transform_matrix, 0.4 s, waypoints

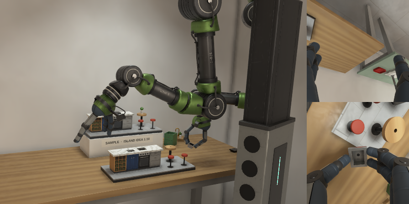R 283 -81 117, 29 16 -94, 89 33 33, 28, tips 0 -22 146, 12 23 147, -12 23 147. L 262 540 274, 40 7 -91, -17 98 0, 126, tips 0 75 145, 12 -74 147, -12 -74 147. Base. Camera -629 1223 580, 66 -73 -17, -73 -68 4
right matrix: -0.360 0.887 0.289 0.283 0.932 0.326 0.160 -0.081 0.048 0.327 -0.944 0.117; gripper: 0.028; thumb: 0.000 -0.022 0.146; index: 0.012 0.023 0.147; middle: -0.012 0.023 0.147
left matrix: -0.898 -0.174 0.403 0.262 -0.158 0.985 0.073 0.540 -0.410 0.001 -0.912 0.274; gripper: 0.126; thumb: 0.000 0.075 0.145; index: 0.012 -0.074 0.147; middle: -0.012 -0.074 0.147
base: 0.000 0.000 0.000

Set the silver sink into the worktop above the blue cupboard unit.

right matrix: 0.117 0.979 0.166 0.356 0.979 -0.142 0.147 0.082 0.168 0.145 -0.975 0.155; gripper: 0.013; thumb: 0.000 -0.015 0.144; index: 0.012 0.018 0.145; middle: -0.012 0.017 0.145
left matrix: -0.899 -0.174 0.402 0.262 -0.159 0.985 0.071 0.540 -0.409 0.000 -0.913 0.273
